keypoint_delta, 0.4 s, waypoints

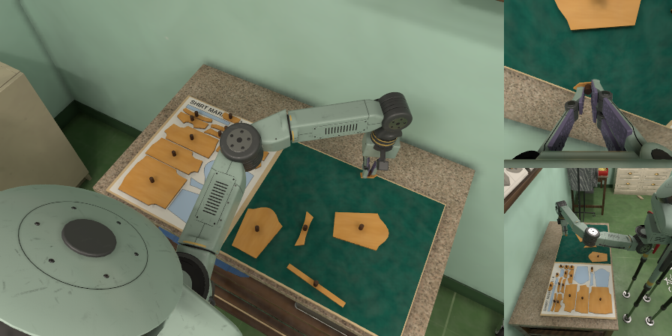R 317 955 621, 0 100 1, -99 0 12, 11. Base. Camera 1042, -1 84 55, 100 2 0

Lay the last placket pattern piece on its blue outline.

R397500556484500512512499482 B500500500
